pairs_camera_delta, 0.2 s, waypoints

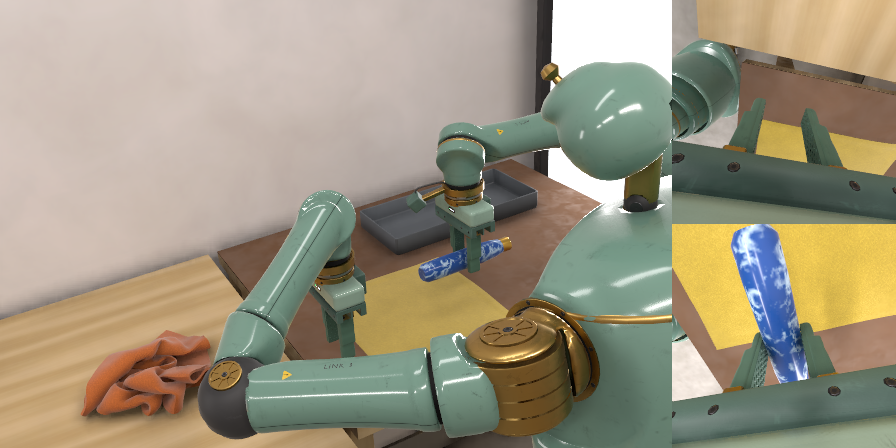R 228 63 1373, 12 88 46, -44 -37 82, 35. L 6 176 1177, 10 88 47, -43 -39 81, 40. Base. Camera 1653, -10 -88 -46

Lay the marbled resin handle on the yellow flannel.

R: position x=-29 y=+28 z=-27 rotation rx=+0.2 ry=-0.1 rz=+0.7 grip=-10 | L: position x=+0 y=+0 z=+0
